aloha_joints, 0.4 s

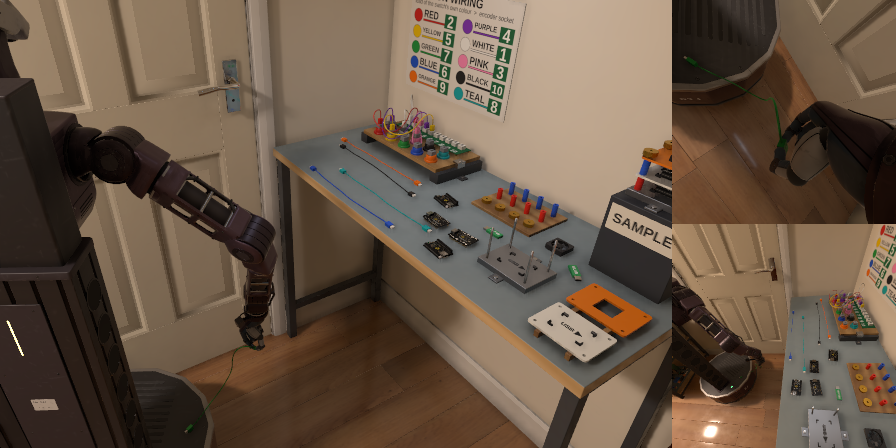R joints -7 55 -54 70 66 -22 -40, 167 -377 400, -33 -33 -88, 60 65 -47, 3, tips 15 28 91, 15 49 91, 6 38 53, -9 36 47, -18 35 43. Torso joints 526. Base. Camera -856 -541 1446, 85 -4 -53, -4 -100 1
[-0.119, 0.960, -0.936, 1.222, 1.155, -0.380, -0.691, 0.04, 0.015, 0.028, 0.091, 0.015, 0.049, 0.091, 0.006, 0.038, 0.053, -0.009, 0.036, 0.047, -0.018, 0.035, 0.043, 0.526, 0.000, 0.000, 0.000]

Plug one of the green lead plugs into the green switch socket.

[-0.155, 0.983, -0.902, 1.304, 1.063, -0.392, -0.575, 0.00, 0.017, 0.046, 0.080, 0.019, 0.033, 0.082, 0.006, 0.038, 0.053, -0.009, 0.036, 0.047, -0.018, 0.034, 0.044, 0.526, 0.000, 0.000, 0.000]
